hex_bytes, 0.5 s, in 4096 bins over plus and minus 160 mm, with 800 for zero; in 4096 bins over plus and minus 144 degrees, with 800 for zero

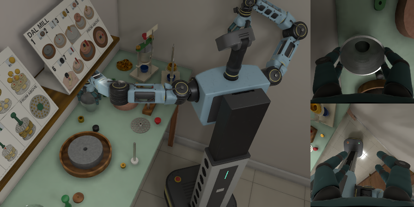R 485 965 1393, -1 100 0, 93 0 36, 65, tips 19 -41 131, 19 41 131, -19 40 131, -19 -41 131. L -315 1300 1223, 0 100 -1, 97 0 -23, 91, tips 19 54 132, 19 -53 133, -19 -53 133, -19 53 133. Base. Camera 1386, 3 73 68, 100 -4 0

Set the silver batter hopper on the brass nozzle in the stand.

8018008008008008006A980080080080080080080080080080080080077F9EE6CA7FF800831517800800800800800800800800800800800800800800800
